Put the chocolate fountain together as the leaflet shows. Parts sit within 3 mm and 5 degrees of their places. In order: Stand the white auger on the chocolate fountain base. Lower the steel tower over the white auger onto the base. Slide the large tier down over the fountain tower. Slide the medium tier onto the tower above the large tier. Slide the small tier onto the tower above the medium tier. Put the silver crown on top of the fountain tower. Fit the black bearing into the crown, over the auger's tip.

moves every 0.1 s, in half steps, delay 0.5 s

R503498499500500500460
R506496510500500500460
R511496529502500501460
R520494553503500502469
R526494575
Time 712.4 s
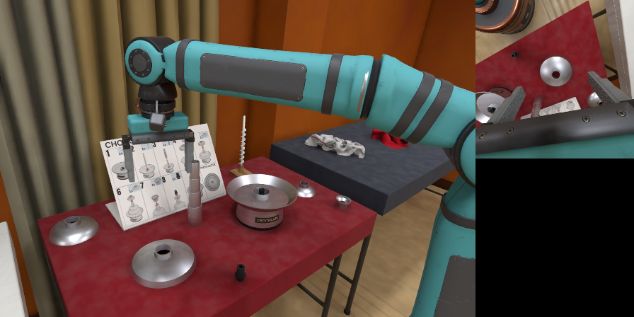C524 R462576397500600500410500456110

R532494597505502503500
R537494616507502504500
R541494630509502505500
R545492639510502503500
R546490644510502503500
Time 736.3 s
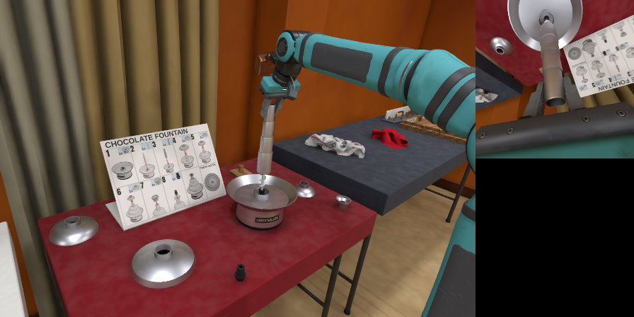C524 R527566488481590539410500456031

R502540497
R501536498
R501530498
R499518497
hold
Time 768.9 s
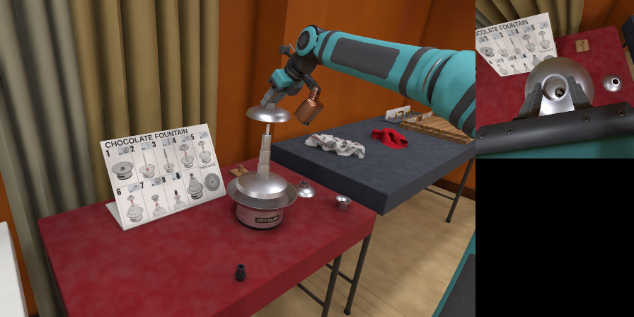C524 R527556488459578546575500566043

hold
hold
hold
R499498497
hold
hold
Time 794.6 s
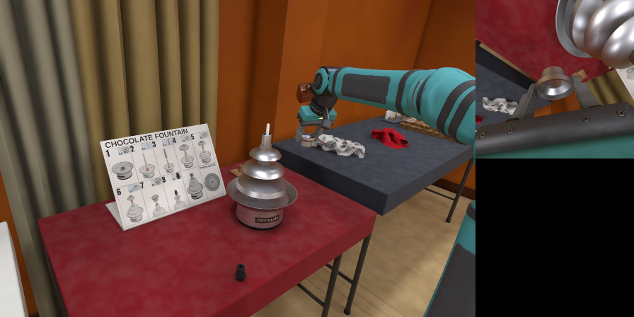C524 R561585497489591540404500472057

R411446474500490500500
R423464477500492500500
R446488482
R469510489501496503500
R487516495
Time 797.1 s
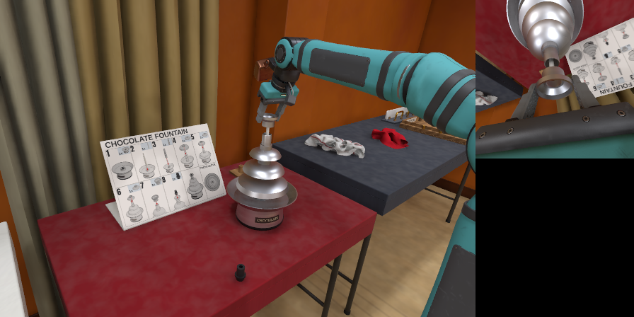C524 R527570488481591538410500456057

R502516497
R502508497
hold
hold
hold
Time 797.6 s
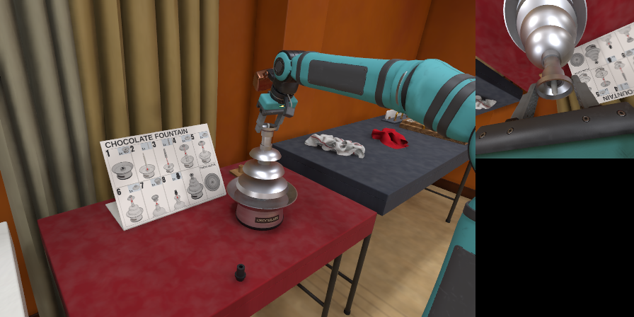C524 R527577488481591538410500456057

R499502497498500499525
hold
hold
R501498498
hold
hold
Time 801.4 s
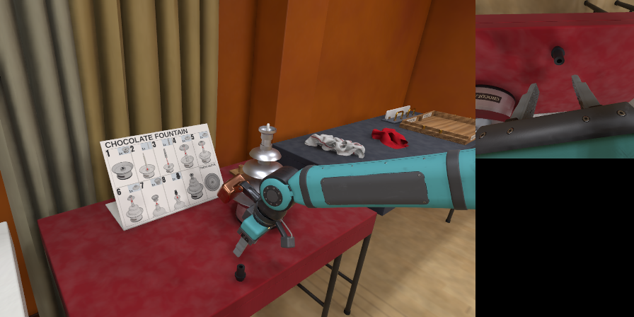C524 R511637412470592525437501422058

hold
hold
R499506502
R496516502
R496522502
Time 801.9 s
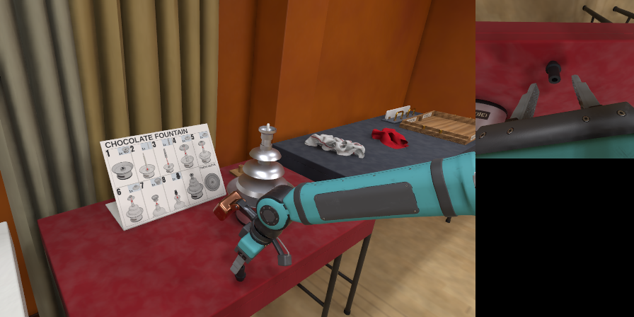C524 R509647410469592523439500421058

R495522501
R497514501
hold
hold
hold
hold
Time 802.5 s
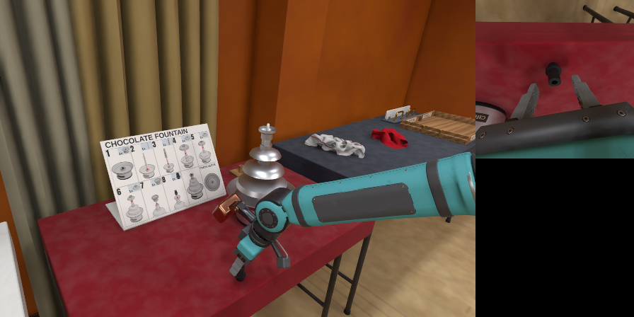C524 R509649410469592523439500421058

R501498498500500500460
R501498498500500500460
R501498498500500500460
R501498498500500500463
hold
hold
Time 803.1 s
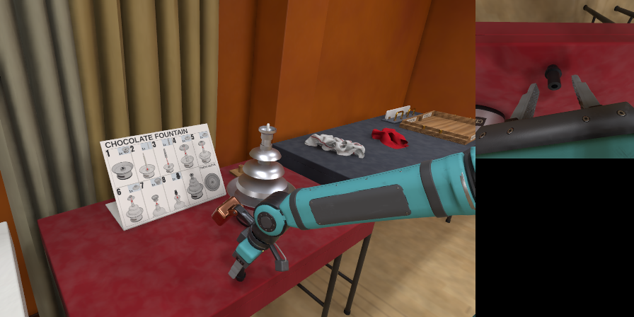C524 R508651411469592523439500421058

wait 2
R500482500
R500462500
R502438501500502500500
R502418504500504500500
R505400512500508500500
R508386523500510500500
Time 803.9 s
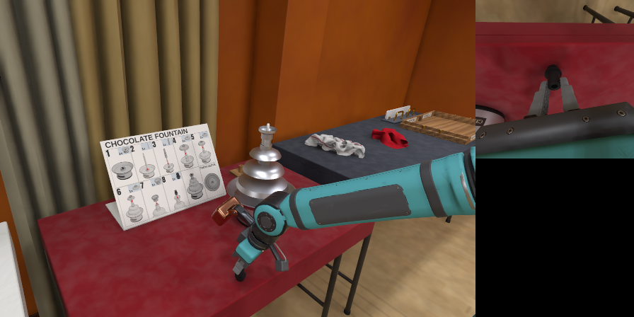C524 R508651411469592523439500421021

R512376544500512500500
R517372563502514501500
R520374577502514501500
R524376583502516501500
R524378583501516498500
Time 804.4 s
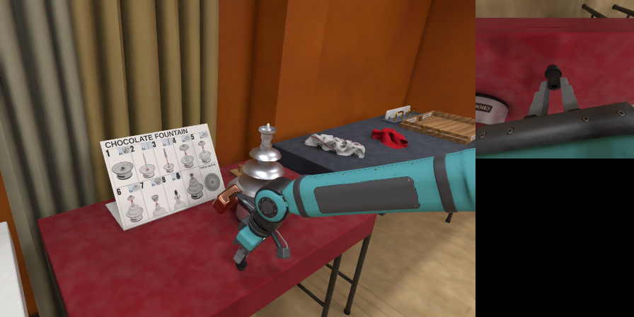C524 R508640411470592524438500422021

R524378586501518498500
R523378587501518498500
R523380587500518500500
R525380588502518501500
R525380588502518501500
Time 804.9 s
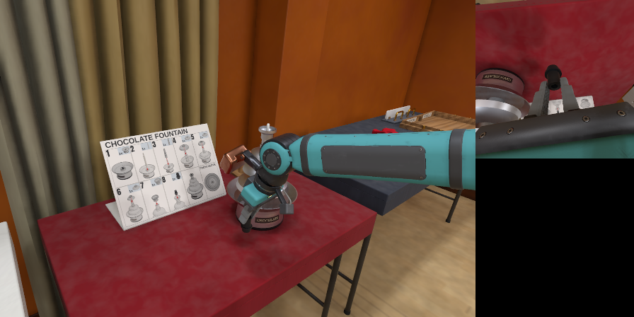C524 R511616423472592526431499428021

R526382591503518499500
R525384593501518498500
R525386597501518498500
R525390600500518500500
R528398604500516500500
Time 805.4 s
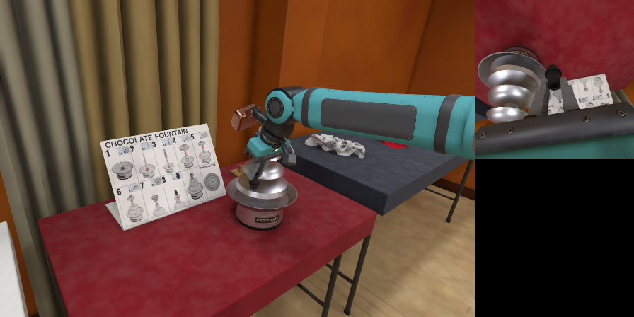C524 R516592440475592529423499436021

R530406605502516501500
R528424604503512499500
R528442599503512499500
R524464590501508498500
R521482579500508500500
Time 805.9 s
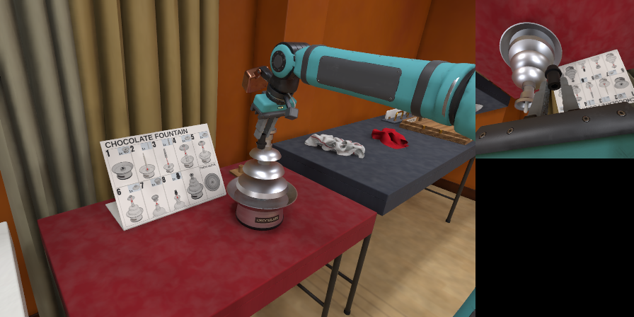C524 R520572457479592532416500445021

R515504555
R510520531
R506520510
hold
hold
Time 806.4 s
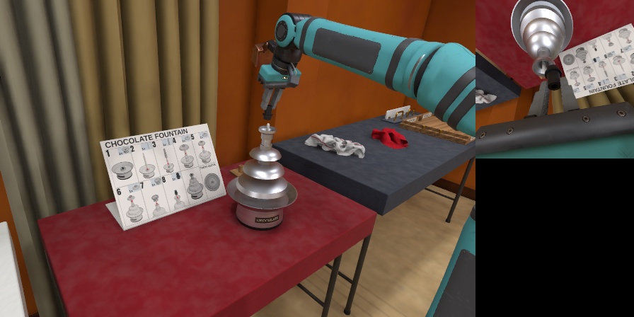C524 R526555479482592534411500454021

hold
hold
R501510498
R500520500
R500530500
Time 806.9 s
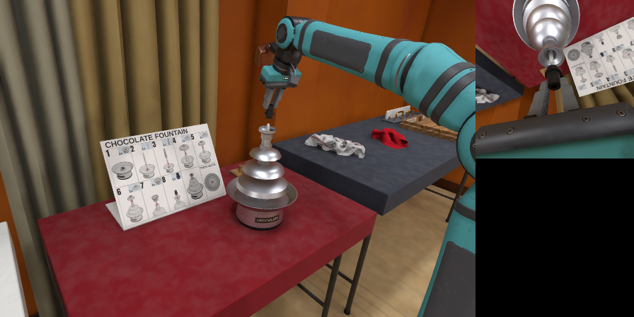C524 R527558487483592534410500456021

R500530500
R501530498
R501532498
R501534498
R501532498
R501532498
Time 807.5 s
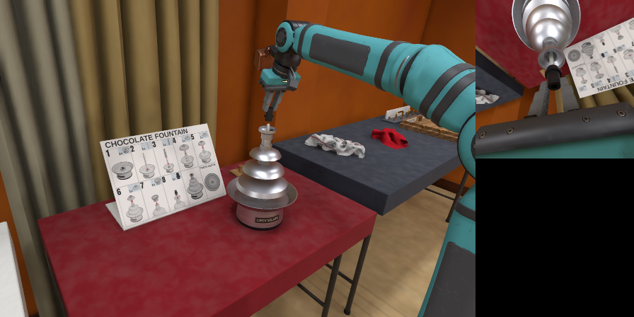C524 R527560487483592534410500456021

R500534500
R500532500
R500532500
R500530500
R500530500
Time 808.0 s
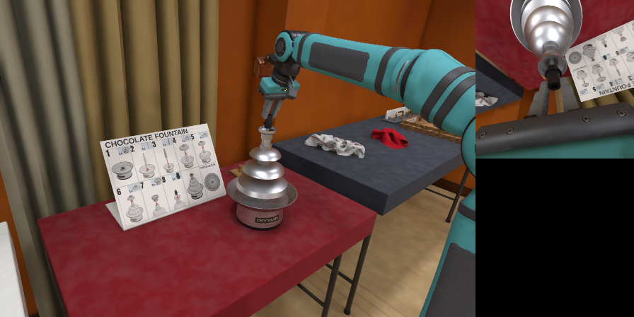C524 R527566487482592535410500456021

R500524500
hold
hold
R500508500
hold
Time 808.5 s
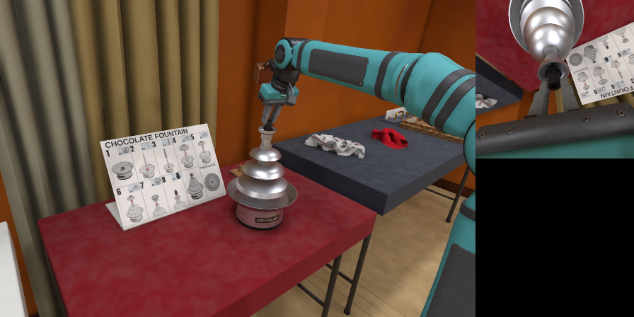C524 R527570487482592535410500456021

hold
R500510500
R500512500
R500516500
R499514502
R500514500
hold
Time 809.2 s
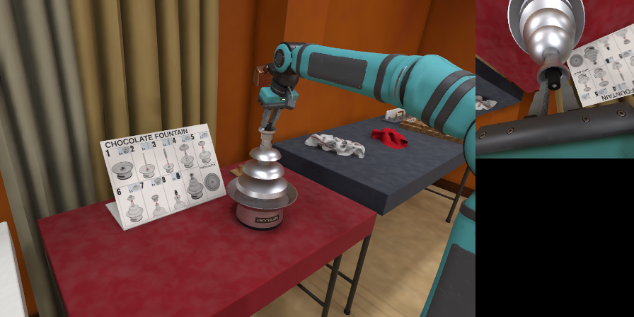C524 R527573487483592535410500456021

hold
hold
R500508500
R500504500
hold
hold
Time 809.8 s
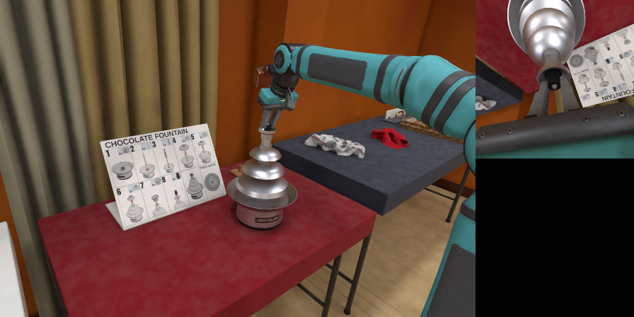C524 R527573487482592535410500456021

hold
R501504498500500500529
hold
hold
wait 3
R502484492
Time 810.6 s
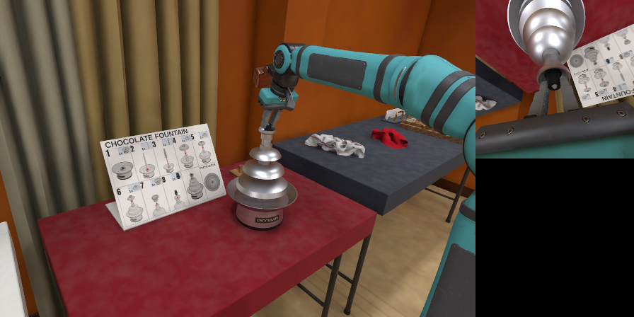C524 R527573487483592535410500456024

R505470487
R509448480
R512434475500500500540
R514420471500500500540
R515410470500500500540
R515406470500500500533
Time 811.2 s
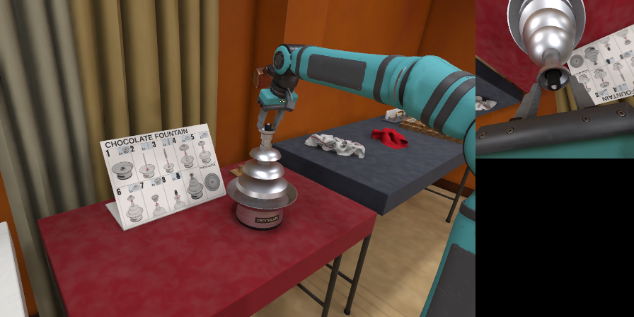C524 R527574487483592535410500456050

R514408471
R511418476
R509428480
R506442485
R505454487
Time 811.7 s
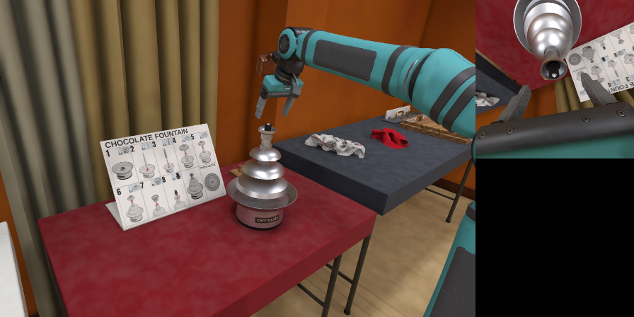C524 R529562483483592535410500456090

R505470491
hold
R502492497
hold
hold
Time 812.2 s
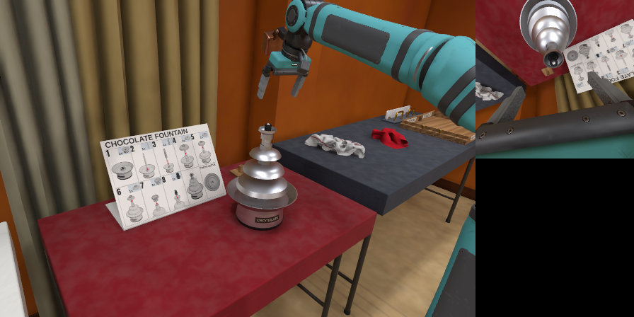C524 R531547479483592535410500456110

hold
hold
hold
hold
hold
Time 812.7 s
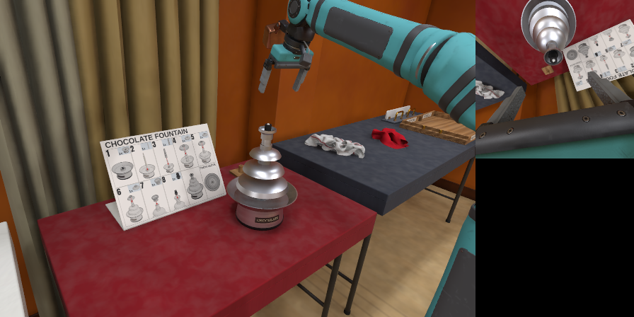C524 R532542478483592535410500456110

hold
hold
hold
hold
hold
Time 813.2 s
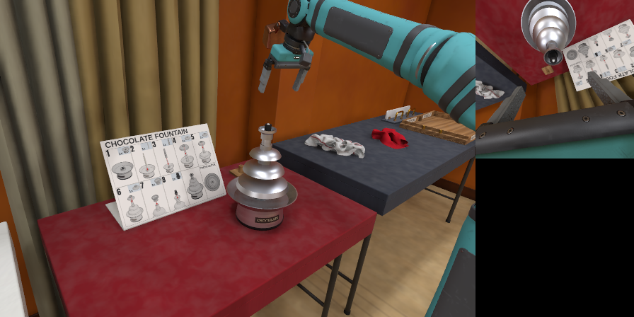C524 R532542478483592535410500456110

hold
hold
hold
hold
hold
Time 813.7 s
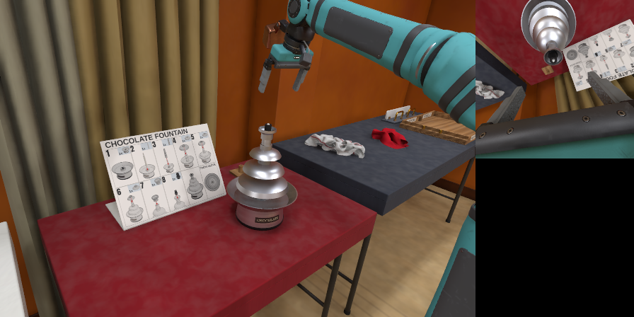C524 R532542478483592535410500456110

done
